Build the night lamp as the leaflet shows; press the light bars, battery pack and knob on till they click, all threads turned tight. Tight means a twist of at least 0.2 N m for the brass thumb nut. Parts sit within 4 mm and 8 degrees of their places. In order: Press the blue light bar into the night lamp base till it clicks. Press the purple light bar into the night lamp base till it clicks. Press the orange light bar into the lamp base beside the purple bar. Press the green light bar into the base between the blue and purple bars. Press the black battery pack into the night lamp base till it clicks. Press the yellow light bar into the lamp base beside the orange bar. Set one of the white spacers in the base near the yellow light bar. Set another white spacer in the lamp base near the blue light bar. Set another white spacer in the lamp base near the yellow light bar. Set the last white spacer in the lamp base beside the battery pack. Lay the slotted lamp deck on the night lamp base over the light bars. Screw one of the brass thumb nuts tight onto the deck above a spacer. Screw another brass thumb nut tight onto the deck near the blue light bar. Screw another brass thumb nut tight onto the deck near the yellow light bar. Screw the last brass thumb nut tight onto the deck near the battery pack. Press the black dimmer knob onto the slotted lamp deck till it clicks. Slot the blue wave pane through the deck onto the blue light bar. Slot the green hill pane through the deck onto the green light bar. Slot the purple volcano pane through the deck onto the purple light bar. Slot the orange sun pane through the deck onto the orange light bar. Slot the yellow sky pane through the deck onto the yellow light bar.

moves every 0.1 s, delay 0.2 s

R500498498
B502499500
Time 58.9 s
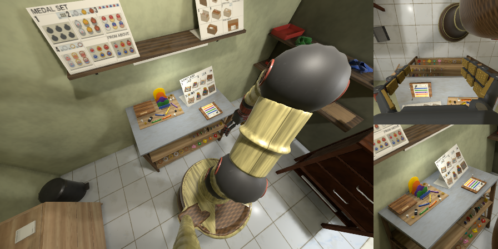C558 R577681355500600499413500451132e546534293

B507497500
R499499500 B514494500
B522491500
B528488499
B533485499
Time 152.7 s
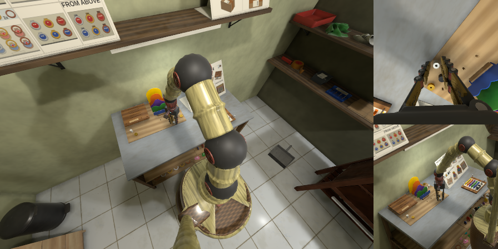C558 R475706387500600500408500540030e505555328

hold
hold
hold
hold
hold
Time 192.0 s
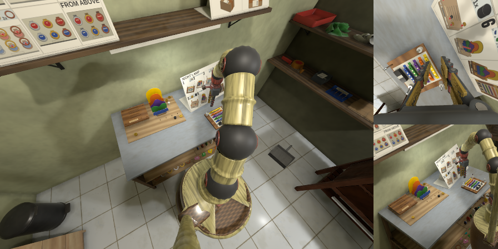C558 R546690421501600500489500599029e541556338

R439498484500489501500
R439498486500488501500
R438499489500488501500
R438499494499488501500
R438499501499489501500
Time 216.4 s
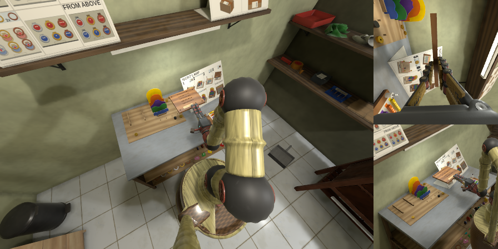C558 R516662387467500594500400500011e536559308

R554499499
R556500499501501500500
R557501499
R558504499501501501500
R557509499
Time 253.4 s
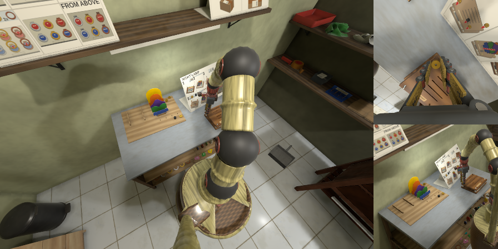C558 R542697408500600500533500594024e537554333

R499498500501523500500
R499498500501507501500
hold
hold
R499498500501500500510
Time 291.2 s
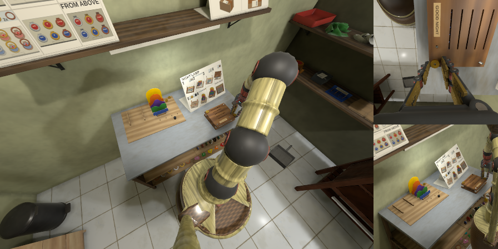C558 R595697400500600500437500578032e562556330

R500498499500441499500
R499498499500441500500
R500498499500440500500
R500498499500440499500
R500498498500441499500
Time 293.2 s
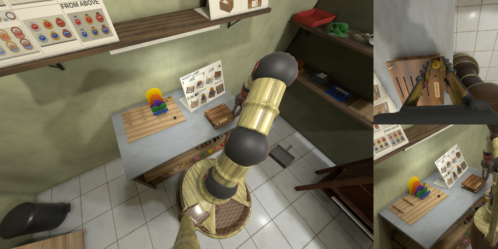C558 R595697400500600500538500408024e562556330

R499498500501561501500
R499498501501560501500
R499498501500560500500
R499498501500561500500
R499498501501561500500
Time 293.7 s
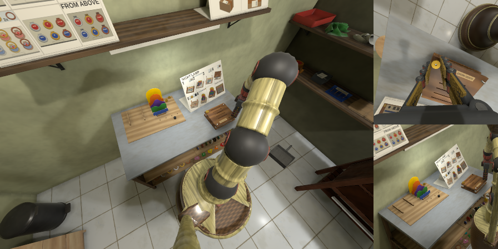C558 R595697400500600500427500432024e562556331

R499498500502561500500
R499498500502560501500
R499498501501560501500
R499498501501561501500
R499498501501561500500
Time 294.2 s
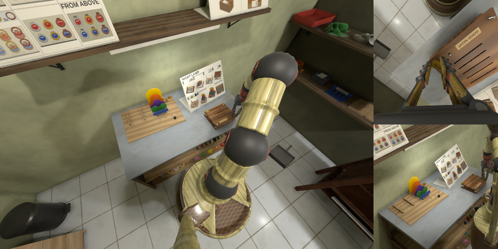C558 R595697400500600500403500526024e562556330

R499498501501560500500
R499498501501560501500
R499498501501561501500
R499498501501561500500
R499498501501561500500
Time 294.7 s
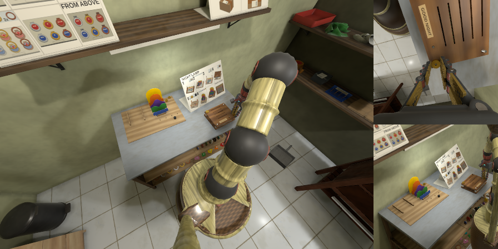C558 R595697400500600499481501598024e562556331

R499498501501560500500
R499498501501560500500
R499498501501557500500
R500498501501536500500
R500498501501513500500
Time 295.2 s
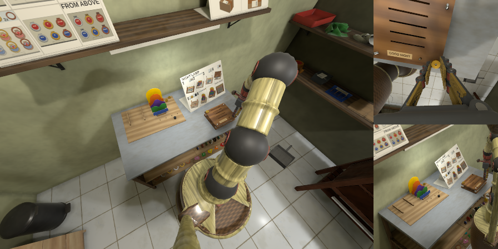C558 R595697400500600499581501559024e562556331

hold
hold
R500498501501500499509
hold
hold
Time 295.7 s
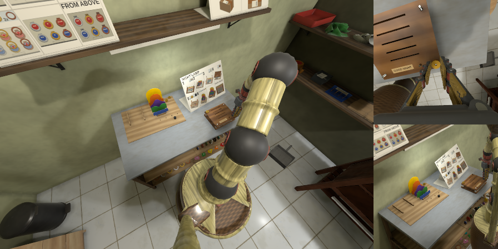C558 R595697400500600499595501531024e563556331

hold
hold
hold
R499497498501496500500
R499498498500476500500
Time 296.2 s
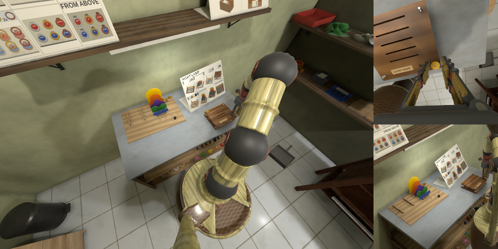C558 R595697400500600500595500531033e562556330

R500498499500453500500
R500499499500442500500
R500498499500441500500
R499498498500441500500
R499498499500440500500
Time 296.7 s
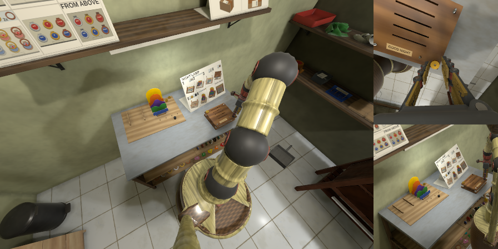C558 R595697400500600500553500585033e562556330

R500499499500440500500
R500498499500440499500
R500498498500440499500
R499498498500441500500
R500498499500441500500
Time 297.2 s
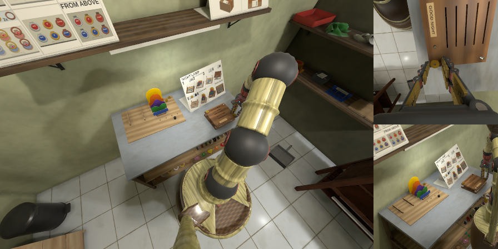C558 R595697400500600500446500584033e562556330

R500498499500440500500
R500498499500440499500
R499499499500441499500
R499498498500441500500
R500498498500440500500
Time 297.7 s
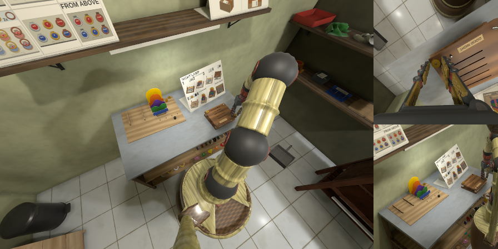C558 R595697400500600500401500488033e562556330

R500498499500440500500
R499499499500441499500
R499498499500441499500
R500498499500440500500
R500498499500440500500
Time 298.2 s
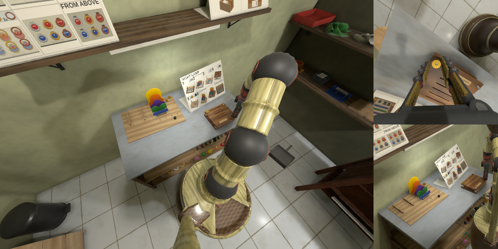C558 R594697400500600500467500405033e562556330

R500499498500445500488
R499498499501466500500
R499498499501488500500
R500498498500498500500
R500498498
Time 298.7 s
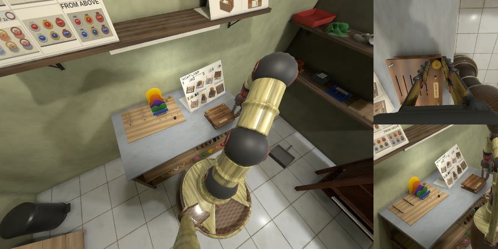C558 R594697400500600500551500414031e562556330

hold
R499498500501504500500
R499498500501525500500
R499498500500548500500
R499498500500559500500
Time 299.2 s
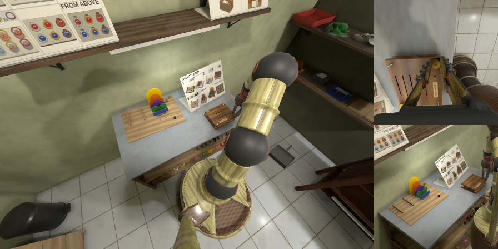C558 R595697400500600500546500411024e562556330

R499498500501561500500
R499498500501560500500
R499498501501560501500
R499498501501561501500
R499498501501561501500
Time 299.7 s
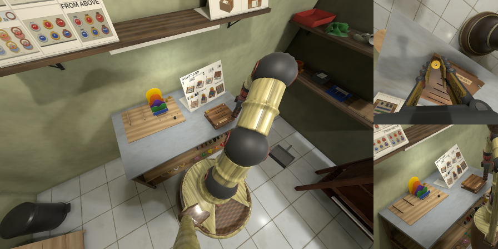C558 R595697400501600500444500417024e562556330

R499498501501561500500
R499498501501561500500
R499498501501560501500
R499498501501560501500
R499498501501561501500
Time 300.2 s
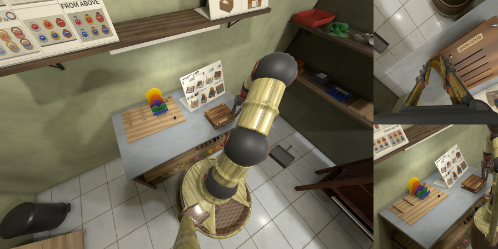C558 R595697400501600499401501515024e562556330

R499498501501561500500
R499498501501561500500
R499498501501561500500
R499498501502560500500
R499498501502560500500
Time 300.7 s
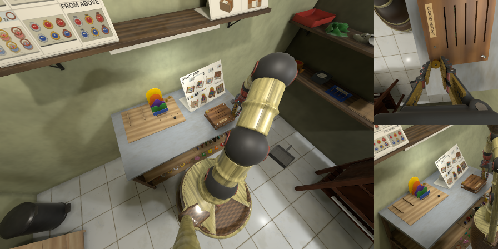C558 R594697400500600499471501596024e562556331

R500498501501561501500
R500498501501561501500
R500498501501561500500
R499498501501556499500
R499498501501535500500
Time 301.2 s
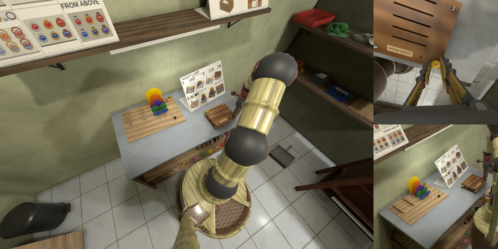C558 R595697400500600499581501559024e562556331

R500498501501514500500
hold
hold
R500498501501500500509
hold
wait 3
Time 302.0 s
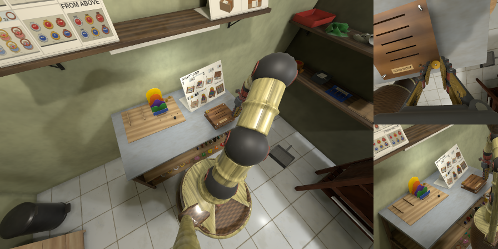C558 R595697400500600499595501531024e563556331

hold
hold
hold
R499498498501496500500
R499498498501475500500
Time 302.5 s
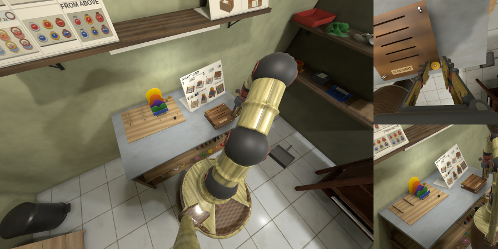C558 R595697400500600500595500531033e562556330

R500498498500453499500
R500498499500443499500
R499498499500441500500
R499498498500440500500
R500498498500440500500
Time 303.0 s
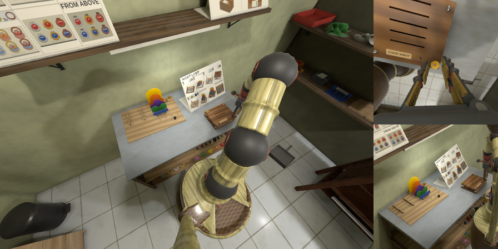C558 R595697400500600500562500578033e562556330

R500498499500440499500
R500499499500440499500
R499499499500441500500
R500498499500441500500
R500498499500440499500
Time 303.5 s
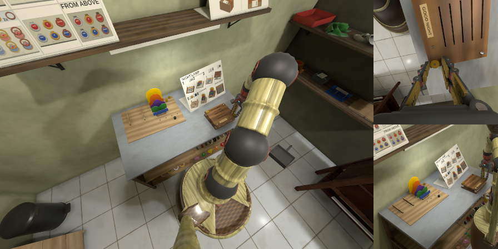C558 R595697400500600500456500590033e562556330

R500498498500440499500
R499498498500441500500
R500498499500441500500
R500499499500440499500
R500499499500440499500
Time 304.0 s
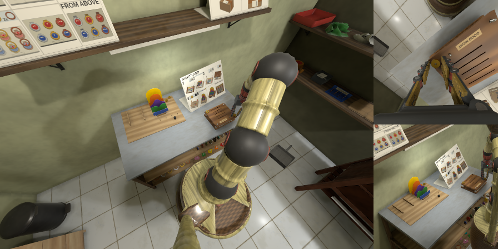C558 R595697400500600500400500500033e562556330

R499498499500441500500
R499498499500441500500
R500498498500440499500
R500498498500440499500
R499498499500441500500
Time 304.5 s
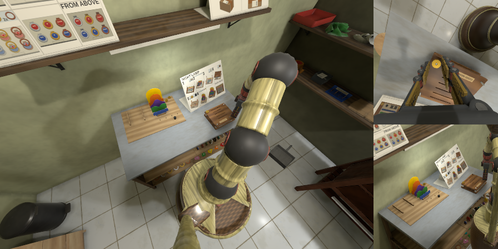C558 R595697400500600500457500410033e562556330

R499498499500445500467
R500498499500465500500
hold
R500498499501498500500
hold
